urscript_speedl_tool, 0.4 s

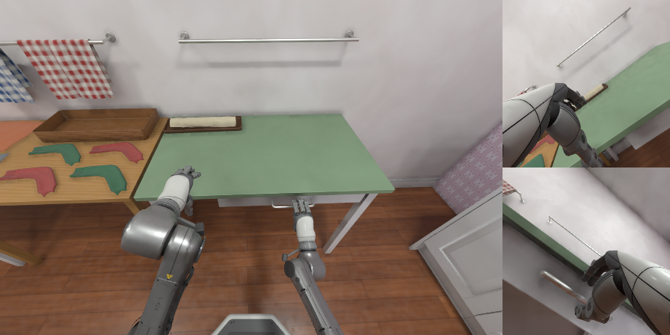R 185 696 436, -3 38 92, -2 -92 38, 46, tips 14 20 134, 25 81 135, 6 82 135, -11 82 131. L -179 478 352, 0 88 47, 0 47 -88, 104, tips 9 10 133, 25 -112 135, 7 -112 135, -12 -113 132. Base. Head 0 46. Camera 1429, 0 72 70, 100 0 0

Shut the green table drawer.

speedl(in_tool([-0.002, 0.001, -0.009, 0.00, 0.00, 0.00]), a=5) # right
rq_move(136) # right
set_thumb([-0.002, -0.006, 0.000]) # right
set_index([0.000, 0.006, 0.000]) # right
set_middle([0.000, 0.008, 0.000]) # right
set_ring([0.000, 0.009, 0.000]) # right
speedl(in_tool([0.000, 0.000, 0.000, 0.00, 0.00, 0.00]), a=5) # left
rq_move(1) # left
set_thumb([0.000, 0.000, 0.000]) # left
set_index([0.000, 0.000, 0.000]) # left
set_middle([0.000, 0.000, 0.000]) # left
set_ring([0.000, 0.000, 0.000]) # left
set_base([0.000, 0.000, 0.000])
set_head([0.00, 0.00])
